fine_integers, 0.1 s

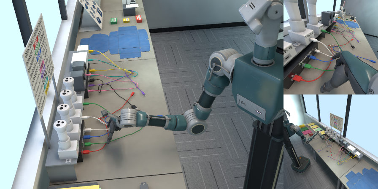R 455 -505 89, 40 -24 -88, -51 -86 0, 69, tips 15 -11 123, 15 104 124, 6 43 74, -10 40 66, -22 39 59. Base. Camera 995 636 1168, -45 -69 -57, -82 57 -5
45500,-50508,8893,28246,-7794,7003,6913,1473,-1052,12333,1528,10376,12418,630,4346,7389,-967,4022,6592,-2153,3886,5940,0,0,0

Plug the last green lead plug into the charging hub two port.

46559,-50321,8403,28220,-7781,7016,4790,1573,448,12232,1528,8776,12118,628,4347,7400,-972,4025,6596,-2134,3882,5945,15,-13,4
